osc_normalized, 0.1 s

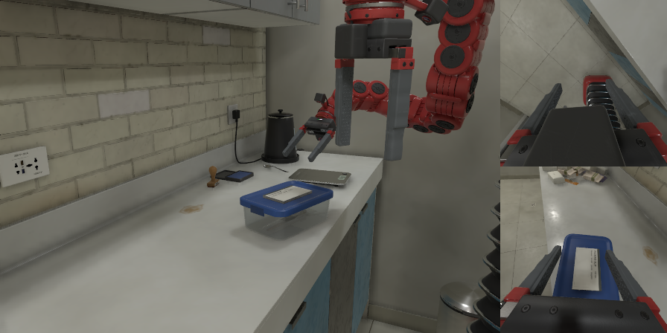R 451 -368 207, 74 36 -56, 44 -90 1, 80. L 647 227 365, 0 0 -100, 10 -99 0, 80. Camera 934 641 463, -31 -92 -25, -95 32 -1

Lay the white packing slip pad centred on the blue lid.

[0.002, 0.000, 0.002, 0.000, 0.000, 0.000, -1.00, 0.000, 0.000, 0.000, 0.000, 0.000, 0.000, -1.00]
